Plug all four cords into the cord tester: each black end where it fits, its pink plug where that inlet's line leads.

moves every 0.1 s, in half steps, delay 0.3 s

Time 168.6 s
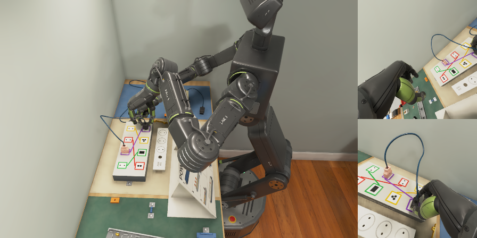C545 R462725469500594467400500502008t515532624i515568625m507544566r490540559l479540554e534690546 L469664415508597478600491499029t515484624i515423625m506456574r491460566l479461559e516634356

Rm500501498r499501499l500501498
hold
R502500502
Rm500501500r500502499
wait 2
R504500502498500502500
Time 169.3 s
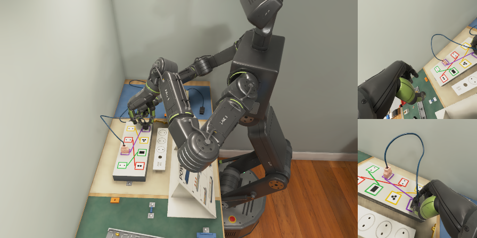C545 R462725469500594467400500502009t515532624i515568625m507545563r490542556l478542551e534690546 L469664415508597478600491499029t515484624i515423625m506456574r491459566l479461559e516634356

R504502502
R504506504
R502514506
R502520506500498498500
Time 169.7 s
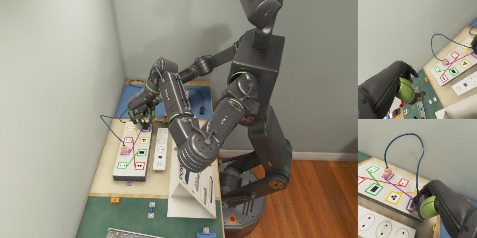C545 R462725469499594466400499502009t515532624i515568625m507545563r490543556l478542551e534690546 L469664415508597478600491499029t515484624i515423625m506456574r491460566l479461559e516634356

R504524508502498498500e500500502
R504528508504498498500
R504534508504498496500t501532485i507465485
R504538508
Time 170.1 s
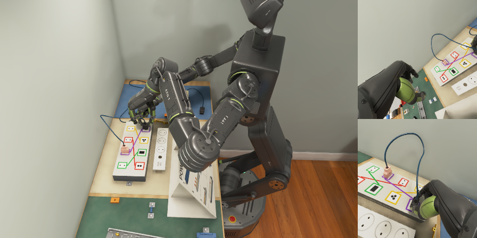C545 R462726469499594465400499500009t518533624i515568625m507545563r490543556l478542551e535690547 L469664415508597478600492499029t515484624i515423625m506456574r491460566l479461559e516634356

R506542508504500494500
R504536508t499533484
hold
hold
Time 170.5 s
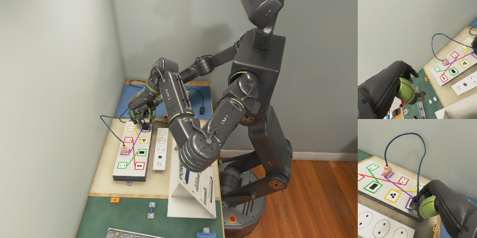C545 R462727470499594466400499499008t520533623i515567625m507545563r490543556l478542551e534690547 L470664415508597478600492499029t515484624i515423625m506456574r491459566l479461559e516634356

hold
hold
R504516502502500498500t499525490i505473491 Li500499500
R504504496500498500500t499509498i501491498
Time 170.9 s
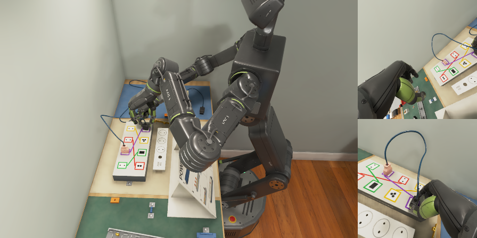C545 R462728470500594466400499499008t521533623i515567625m507545563r490543556l478542551e535690547 L470664415508597478600492499029t515484624i515423625m506456574r491460566l479461559e516634356

R504498494498500500500t500499500i500501500
R504492494t500497500i499503500
R504492496t500496500i500505500
R504490498t497490500i500507500m500499505r500498504l500498504
R504476506t495490500i500505500m500499506l500499503
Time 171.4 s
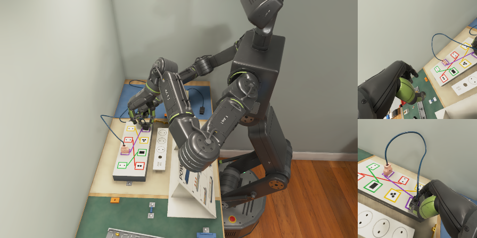C545 R462728470499594466400499499010t521531624i515568625m507545563r490543556l478542551e535690548 L469665415508597478600491499029t515484624i515422625m506456574r491460566l479461559e516634356

R501458514t495493500i500500501m500500506r500498507l501498506
R497440520498498500500i500498500m499500506r500500504
R493426524m499499505r500500504l500500503e481464523
R488408527496498500500t499500501m500500502r500500502l500500502e475454524
